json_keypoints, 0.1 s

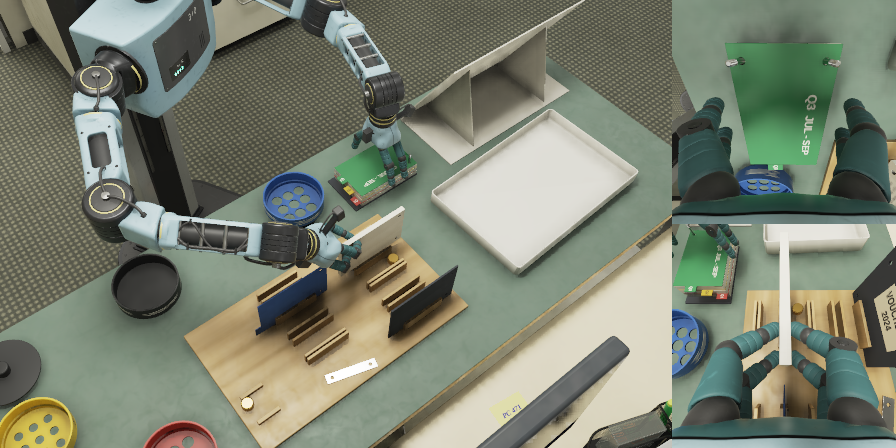R 617 -251 122, 34 62 -71, 88 -48 0, 4, tips 19 -9 129, 19 11 130, -19 11 130, -19 -9 130. L 572 44 58, 0 1 -100, 87 -49 0, 112, tips 19 70 130, 19 -70 129, -19 -69 129, -19 69 130. Base. Camera 914 -971 1297, -24 53 -81, 91 41 0
{"right": {"points": [576.9, -324.6, 207.6, 606.9, -244.8, 122.2, 628.0, -256.3, 122.3], "thumb": [18.6, -8.9, 129.4], "index": [18.6, 11.4, 130.1], "middle": [-18.6, 11.0, 130.2], "ring": [-18.6, -9.2, 130.2]}, "left": {"points": [572.0, 43.3, 178.4, 629.0, 11.4, 58.1, 514.5, 76.4, 58.7], "thumb": [18.6, 69.8, 129.5], "index": [18.6, -69.7, 129.3], "middle": [-18.6, -69.2, 129.4], "ring": [-18.6, 69.1, 129.8]}, "base": [0.0, 0.0, 0.000]}

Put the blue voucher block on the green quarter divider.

{"right": {"points": [562.6, -344.5, 259.6, 594.6, -259.2, 180.8, 611.3, -269.9, 178.6], "thumb": [18.6, 15.2, 114.4], "index": [18.6, -26.9, 101.4], "middle": [-18.6, -27.2, 100.6], "ring": [-18.6, 28.8, 100.4]}, "left": {"points": [565.4, 34.1, 222.5, 628.0, -2.7, 106.5, 514.8, 64.2, 98.9], "thumb": [18.6, 70.2, 129.5], "index": [18.6, -69.9, 129.2], "middle": [-18.6, -70.1, 128.5], "ring": [-18.6, 70.5, 129.0]}, "base": [0.2, 0.1, 0.000]}
